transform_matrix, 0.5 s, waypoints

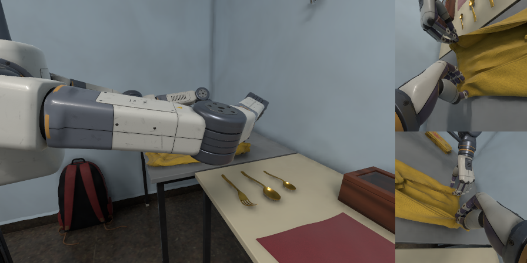R 722 -20 853, 13 17 -98, 45 87 21, 0, tips 14 39 125, 22 49 125, 4 49 126, -12 47 122, -28 49 109. L 752 129 815, 20 2 -98, -22 97 -3, 28, tips 15 -25 124, 21 -68 125, 4 -68 126, -12 -69 122, -28 -70 109. Camera 186 -601 1142, 49 82 -31, 86 -51 0
right matrix: -0.884 0.449 0.128 0.722 0.465 0.869 0.169 -0.020 -0.036 0.209 -0.977 0.853; gripper: 0.000; thumb: 0.014 0.039 0.125; index: 0.022 0.049 0.125; middle: 0.004 0.049 0.126; ring: -0.012 0.047 0.122; little: -0.028 0.049 0.109
left matrix: -0.953 -0.224 0.204 0.752 -0.225 0.974 0.020 0.129 -0.204 -0.026 -0.979 0.815; gripper: 0.028; thumb: 0.015 -0.025 0.124; index: 0.021 -0.068 0.125; middle: 0.004 -0.068 0.126; ring: -0.012 -0.069 0.122; little: -0.028 -0.070 0.109

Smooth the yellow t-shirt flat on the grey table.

right matrix: -0.885 0.449 0.128 0.722 0.465 0.869 0.169 -0.020 -0.036 0.209 -0.977 0.853; thumb: 0.019 0.072 0.109; index: 0.019 0.031 0.117; middle: 0.005 0.038 0.120; little: -0.028 0.050 0.109
left matrix: -0.955 -0.218 0.201 0.751 -0.217 0.976 0.026 0.128 -0.202 -0.019 -0.979 0.802; thumb: 0.015 -0.026 0.124; middle: 0.004 -0.068 0.125; ring: -0.013 -0.068 0.122; little: -0.028 -0.071 0.109
